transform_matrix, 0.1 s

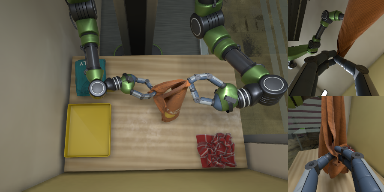R 469 72 314, 32 93 -16, 95 -31 10, 0, tips 0 -7 146, 12 4 148, -12 5 148. L 498 180 547, -41 -91 5, 84 -40 -37, 0, tips 0 3 141, 12 -7 145, -12 -5 144. Base. Camera 662 23 1093, -22 2 -97, 2 100 1
right matrix: -0.044 0.947 0.319 0.469 0.186 -0.307 0.934 0.072 0.982 0.100 -0.162 0.314; gripper: 0.000; thumb: 0.000 -0.007 0.146; index: 0.012 0.004 0.148; middle: -0.012 0.005 0.148
left matrix: -0.355 0.840 -0.411 0.498 0.114 -0.397 -0.911 0.180 -0.928 -0.370 0.046 0.547; gripper: 0.000; thumb: 0.000 0.003 0.141; index: 0.012 -0.007 0.145; middle: -0.012 -0.005 0.144
base: 0.000 0.000 0.000

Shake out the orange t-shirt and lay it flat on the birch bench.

right matrix: -0.061 0.933 0.356 0.470 0.197 -0.338 0.920 0.062 0.979 0.127 -0.163 0.320; thumb: 0.000 0.018 0.131; index: 0.012 -0.017 0.136; middle: -0.012 -0.016 0.136
left matrix: -0.380 0.861 -0.337 0.498 0.101 -0.324 -0.941 0.180 -0.919 -0.392 0.036 0.547; thumb: 0.000 -0.009 0.135; index: 0.012 0.007 0.138; middle: -0.012 0.005 0.139
